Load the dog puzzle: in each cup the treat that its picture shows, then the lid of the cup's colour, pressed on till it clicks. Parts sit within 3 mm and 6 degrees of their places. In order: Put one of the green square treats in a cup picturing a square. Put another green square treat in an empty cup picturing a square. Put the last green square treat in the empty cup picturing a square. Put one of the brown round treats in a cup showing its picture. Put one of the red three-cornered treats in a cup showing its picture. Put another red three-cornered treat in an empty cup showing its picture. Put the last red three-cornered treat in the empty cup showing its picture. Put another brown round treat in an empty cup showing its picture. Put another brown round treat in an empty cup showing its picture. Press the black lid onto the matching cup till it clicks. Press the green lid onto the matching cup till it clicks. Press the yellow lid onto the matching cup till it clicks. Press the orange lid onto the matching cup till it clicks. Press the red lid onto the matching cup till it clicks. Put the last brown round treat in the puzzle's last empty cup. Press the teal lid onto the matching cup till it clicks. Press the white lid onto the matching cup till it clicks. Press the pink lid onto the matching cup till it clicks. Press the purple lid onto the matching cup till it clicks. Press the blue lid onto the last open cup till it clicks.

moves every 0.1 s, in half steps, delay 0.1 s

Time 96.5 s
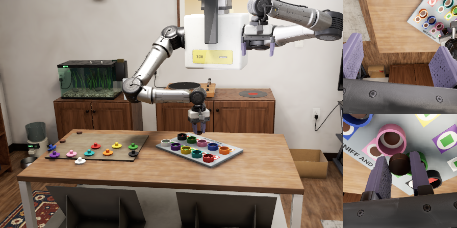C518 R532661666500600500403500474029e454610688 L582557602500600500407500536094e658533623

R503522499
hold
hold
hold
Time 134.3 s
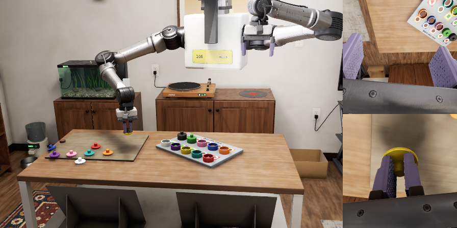C518 R448654665500600500403500475015e412582733 L582557602500600500407500536094e658533623

R604498467e524530430
R603500469
R605500469
R605502469
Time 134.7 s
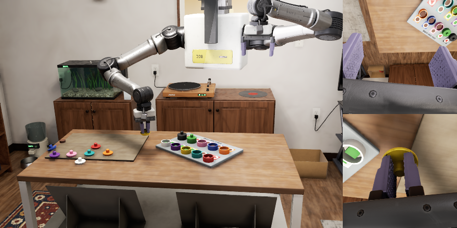C518 R470653658500600500403500475015e418589719 L582557602500600500407500536094e658533623

R604500467
R603500469
R605502469
R605508469
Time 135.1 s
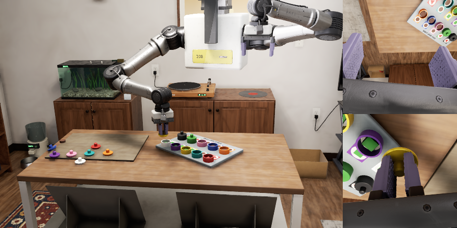C518 R492653651500600500403500475015e429597703 L582557602500600500407500536094e658533623

R601516470
R586532474e567530445
R568544480
R540544486
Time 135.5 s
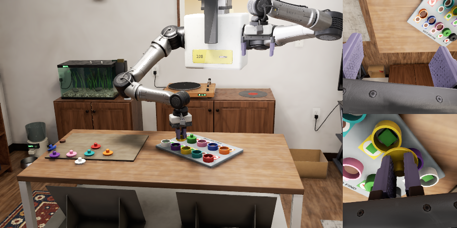C518 R511661645500600500403500475015e443604692 L582557602500600500407500536094e658533623

R517536494
R503520499
R500508500
hold
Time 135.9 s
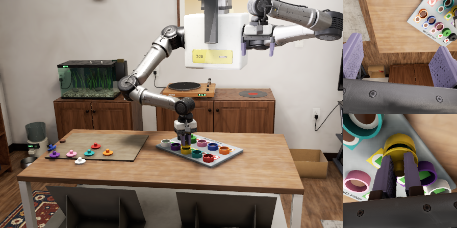C518 R512665645500600500403500475015e446606691 L582557602500600500407500536094e658533623

hold
hold
R499510502
R499520502
R501524503
